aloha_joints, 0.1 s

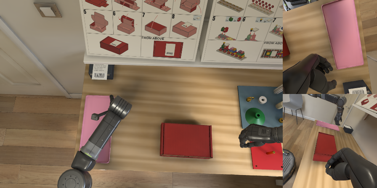R joints 85 38 -59 65 109 -92 -41, 556 -200 173, -26 9 -96, 26 96 2, 0, tips 15 44 124, 22 55 125, 4 50 125, -13 51 122, -28 53 109. L joints 95 41 -85 65 71 -82 -124, 674 390 132, 70 44 -56, 47 30 83, 28, tips 15 -25 125, 21 -68 125, 4 -69 125, -13 -69 122, -28 -71 109. Torso joints 208. Base. Camera 369 202 1163, 33 6 -94, 16 -99 -1
[1.665, 0.721, -1.476, 1.133, 1.243, -1.432, -2.161, 0.29, 0.015, -0.025, 0.125, 0.021, -0.068, 0.125, 0.004, -0.069, 0.125, -0.013, -0.069, 0.122, -0.028, -0.071, 0.109, 1.487, 0.660, -1.025, 1.131, 1.905, -1.608, -0.723, 0.00, 0.015, 0.044, 0.124, 0.022, 0.055, 0.125, 0.004, 0.050, 0.125, -0.013, 0.051, 0.122, -0.028, 0.053, 0.109, 0.208, 0.000, 0.000, 0.000]

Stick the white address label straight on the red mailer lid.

[1.645, 0.756, -1.473, 1.146, 1.235, -1.369, -2.287, 0.29, 0.015, -0.025, 0.124, 0.021, -0.068, 0.125, 0.004, -0.069, 0.125, -0.013, -0.069, 0.122, -0.028, -0.071, 0.109, 1.487, 0.659, -1.025, 1.130, 1.904, -1.608, -0.724, 0.01, 0.015, 0.048, 0.122, 0.021, 0.052, 0.124, 0.004, 0.049, 0.125, -0.013, 0.051, 0.122, -0.028, 0.053, 0.109, 0.208, 0.000, 0.000, 0.000]
